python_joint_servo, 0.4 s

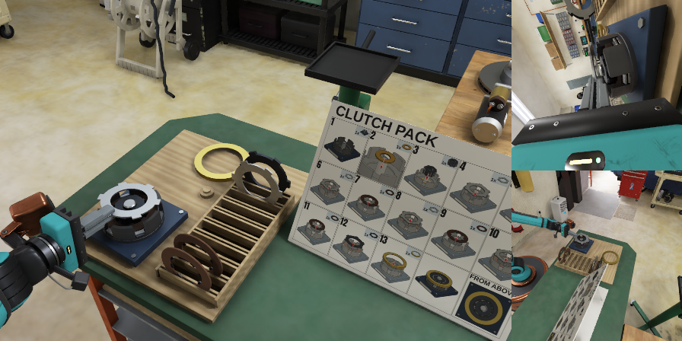R joints -46 -14 130 -104 46 28, 570 301 998, 99 2 -14, -14 -1 -99, 3. Base. Camera 239 -284 1629, 62 44 -65, 57 -82 -1
arm.servo_j([-0.799, -0.248, 2.265, -1.818, 0.799, 0.482])
arm.gripper.move(0.003)
base.move(0.000, 0.000, 0.000)

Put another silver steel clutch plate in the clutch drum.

arm.servo_j([-0.799, -0.248, 2.273, -1.834, 0.804, 0.506])
arm.gripper.move(0.000)
